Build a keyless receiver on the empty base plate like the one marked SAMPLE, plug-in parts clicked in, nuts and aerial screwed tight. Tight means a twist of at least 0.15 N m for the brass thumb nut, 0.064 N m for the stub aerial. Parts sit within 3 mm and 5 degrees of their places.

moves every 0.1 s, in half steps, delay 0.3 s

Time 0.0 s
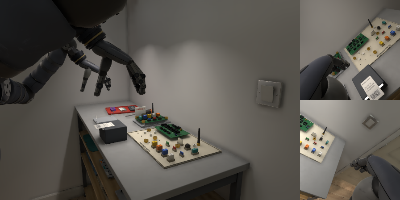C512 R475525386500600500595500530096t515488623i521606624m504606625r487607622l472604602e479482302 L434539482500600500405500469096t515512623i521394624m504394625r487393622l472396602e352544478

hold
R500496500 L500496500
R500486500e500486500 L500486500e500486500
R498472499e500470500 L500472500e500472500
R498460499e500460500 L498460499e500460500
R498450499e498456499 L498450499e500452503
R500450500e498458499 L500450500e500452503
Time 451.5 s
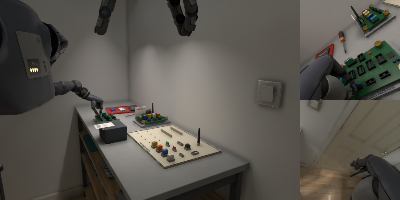C512 R493491323500600500600500505096t515488623i521606624m504606625r487607622l472604602e439475253 L418591555510599506415511449000t515462624i518448626m506455562r490457556l478459551e349541476

hold
L498506499501500498500t504475488i503528485m500500501r500500501
Lt505464480i505538476
L497510498501500496500t506464479i507538475
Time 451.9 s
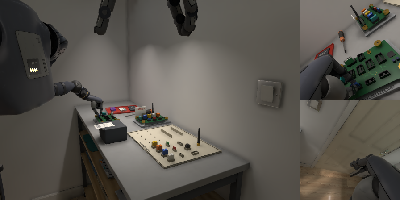C512 R493491323500600500600500505096t515488623i521606624m504606625r487607622l472604602e439475253 L418591555510599506415512449000t516461624i519447626m506455562r490457556l478459551e349541476

L496512499
L496512499501500498500r500500499
L494516501501500498500t507465480
hold
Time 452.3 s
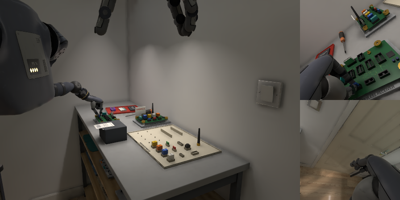C512 R493491322500600500600500505096t515488623i521606624m504606625r487607622l472604602e439475253 L418591555512599508415514449000t515460623i517448626m506455563r490457556l478459551e350542474

hold
hold
L494518501500500500500t507465480i509540474m500500499
L493520500t507464479i509541473
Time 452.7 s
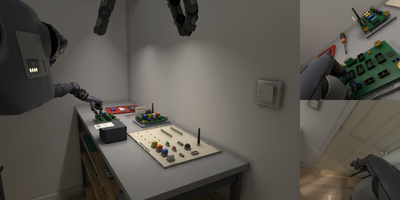C512 R493491322500600500600500505096t515488623i521606624m504606625r487607622l472604602e439475253 L418591555514599509415516450000t515459623i516447626m506455563r490457556l478459551e350543473

L493524500498500499500
L494526501498500499500
Lt505464479i509542472
hold
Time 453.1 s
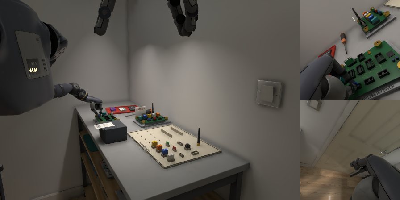C512 R493491322500600500600500505096t515488623i521606624m504606625r487607622l472604602e439475253 L418591555515598510415518450000t515459623i517446626m506455562r490457556l478459551e350544472

L494524501
hold
hold
L494526501500500500500t506466479i510545470
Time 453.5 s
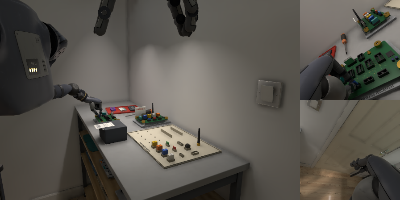C512 R493491322500600500600500505096t515488623i521606624m504606625r487607622l472604602e439475253 L418592555516598510416519450000t514456622i516445626m506455562r490457556l478459551e350544472

L493528500502500497500
L490528500501500496500
L492530501501500496500
hold
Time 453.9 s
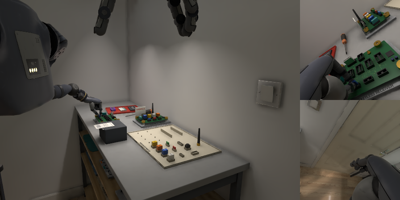C512 R493491322500600500600500505096t515488623i521606624m504606625r487607622l472604602e439475253 L417592554518598511416521450000t514455621i516443627m506455562r490457556l478459551e350545470

Lt506470481
hold
hold
L499518504496500505500t506473483i510548471
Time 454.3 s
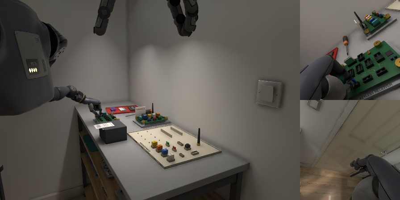C512 R493491322500600500600500505096t515488623i521606624m504606625r487607622l472604602e439475253 L417593554521597513417525451000t514452620i516441627m506455562r490457556l478459551e350546469

L501512506495500506500
L502506507494500508500t506474484i510546472
L504502505496500509500
L505502504t505474485i509545474
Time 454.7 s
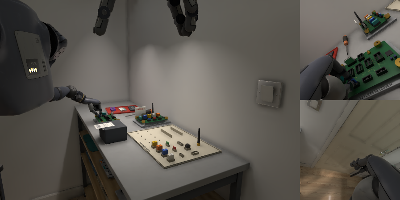C512 R493491322500600500600500505096t515488623i521606624m504606625r487607622l472604602e439475253 L417593554520597513417524450000t514452620i516441627m506455562r490457556l478459551e350545469

hold
L502502501
hold
Lt505475486i508540478
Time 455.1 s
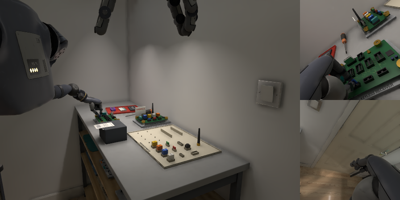C512 R493491323500600500600500505096t515488623i521606624m504606625r487607622l472604602e439475253 L417592555516598510416519450000t514453621i516442627m506455562r490457556l478459551e349544471

L500502503499500502500t504480490i506535483
L500502503498500503500t504483492i506531486
L502502501t503485494i505528488
L502502501499502502500t503486494i504525489
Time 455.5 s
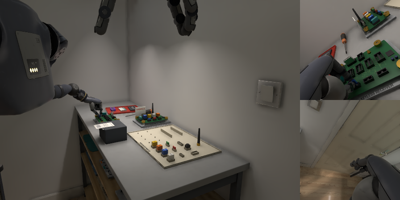C512 R493491323500600500600500505096t515488623i521606624m504606625r487607622l472604602e439475253 L417592555516598510416519450000t514454621i516442627m506455562r490457556l478459551e349544472

Lt503487495i504523491
Lt503487495i504522492
Lt502488495i503521492
Lt502488495i503520492
